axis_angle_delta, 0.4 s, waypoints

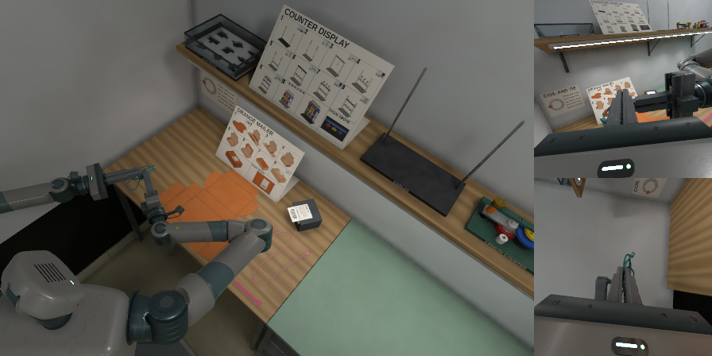R 632 -58 1142, 93 37 0, 0 0 -100, 5. L 618 -34 1185, 37 -93 0, -93 -37 -3, 2. Base. Camera -154 -392 2308, 57 -10 -82, -1 -99 11

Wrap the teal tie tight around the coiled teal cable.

right position: 0.0 0.0 0.0; rotation: 0.57 -0.80 0.16 0.1; gripper: 0.0
left position: 0.7 0.3 -0.1; rotation: -0.40 0.92 0.05 9.7; gripper: 0.5
base: 0.0 0.0 0.0
